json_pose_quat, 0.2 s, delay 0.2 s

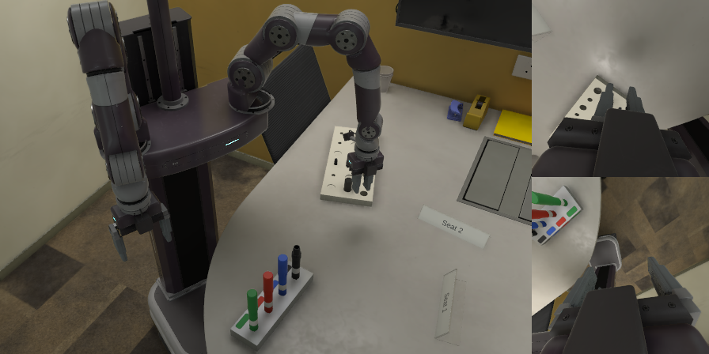R 342 -262 318, 0 0 -100, 0 -100 0, 94. L 316 411 136, 0 0 -100, -26 -97 0, 26. Base. Camera 1148 -443 1184, -64 40 -65, 54 84 -1
{"right": {"position": [0.342, -0.262, 0.318], "rotation": [0.000, 1.000, 0.000, -0.001], "gripper": 0.094}, "left": {"position": [0.316, 0.411, 0.136], "rotation": [0.002, 0.991, -0.130, 0.001], "gripper": 0.026}, "base": [0.000, 0.000, 0.000]}

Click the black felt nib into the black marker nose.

{"right": {"rotation": [0.001, 1.000, 0.000, -0.001]}, "left": {"position": [0.231, 0.465, 0.116], "rotation": [-0.002, 0.997, 0.082, -0.001]}}
